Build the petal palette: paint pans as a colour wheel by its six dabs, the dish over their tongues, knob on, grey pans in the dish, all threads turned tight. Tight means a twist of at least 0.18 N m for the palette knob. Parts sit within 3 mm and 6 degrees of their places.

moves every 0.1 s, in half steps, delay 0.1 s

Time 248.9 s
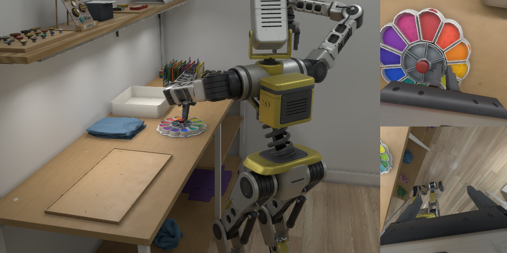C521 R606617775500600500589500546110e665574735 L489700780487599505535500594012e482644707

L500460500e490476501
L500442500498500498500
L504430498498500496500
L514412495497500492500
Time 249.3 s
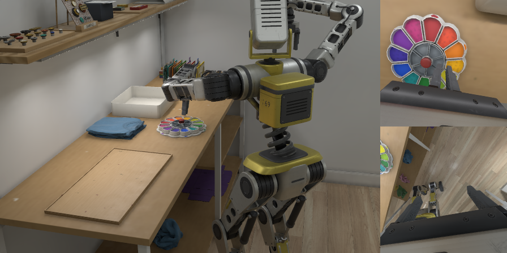C521 R606617775500600500589500546110e665574735 L490688780489599504535500594012e480638708

L527404490495500488540
L553428484495500486540
L574464477495500488533
L568488479497500492500
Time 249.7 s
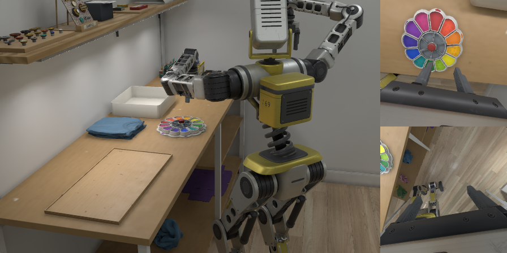C521 R606617775500600500589500546110e665574735 L500673777498600501535500594060e480634709

L547498485
L525502494498500498500
hold
L500500500
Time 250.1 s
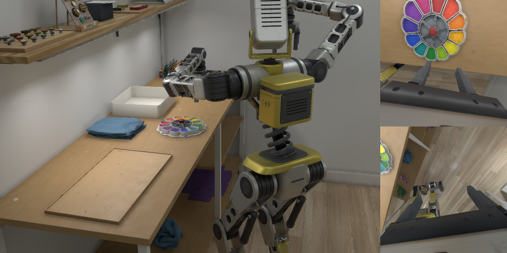C521 R606617775500600500589500546110e665574735 L507673775500600500535500594060e481635710

hold
hold
L500500500
Le496492500
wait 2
